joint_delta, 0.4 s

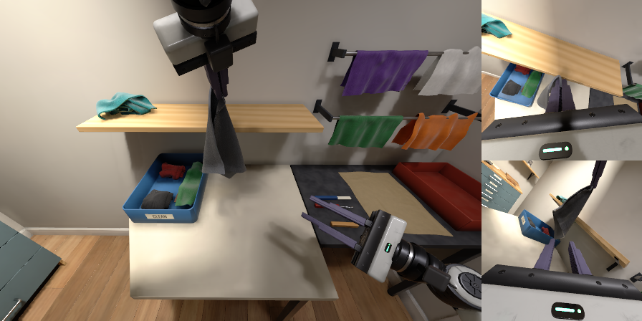R joints -27 34 16 128 115 -43 72, 405 -179 230, 62 78 0, 63 -51 59, 36. L joints 129 20 -91 95 -96 88 101, 541 45 478, 70 1 -71, 32 -90 30, 3. Torso joints 394. Base. Head 0 38. Camera 157 0 576, 79 0 -61, 0 -100 0

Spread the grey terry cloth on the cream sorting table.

R588574355534426631718500 L501477491475494510518498
